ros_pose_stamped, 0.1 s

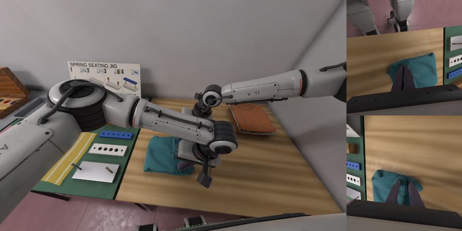R 451 -91 807, 2 33 -94, -22 -92 -33, 30. L 321 -63 806, 13 30 -95, 21 92 32, 5. Base. Head -7 46. Camera 150 -10 1280, 69 -8 -72, -12 -99 0
right_pose: {position: {x: 0.4508, y: -0.0912, z: 0.8070}, orientation: {x: -0.980, y: 0.109, z: 0.008, w: 0.168}}
right_gripper: {position: 0.0296}
left_pose: {position: {x: 0.3211, y: -0.0627, z: 0.8059}, orientation: {x: 0.117, y: 0.979, z: 0.158, w: 0.046}}
left_gripper: {position: 0.0048}
base: {forward: 0.0000, left: 0.0000, turn_left: 0.000}
head: {pan: -0.121, tilt: 0.800}

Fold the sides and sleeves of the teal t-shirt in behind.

right_pose: {position: {x: 0.4507, y: -0.0922, z: 0.8070}, orientation: {x: -0.980, y: 0.110, z: 0.008, w: 0.168}}
left_pose: {position: {x: 0.3208, y: -0.0624, z: 0.8067}, orientation: {x: 0.117, y: 0.979, z: 0.159, w: 0.046}}
left_gripper: {position: 0.0298}
base: {forward: 0.0000, left: -0.0001, turn_left: 0.000}
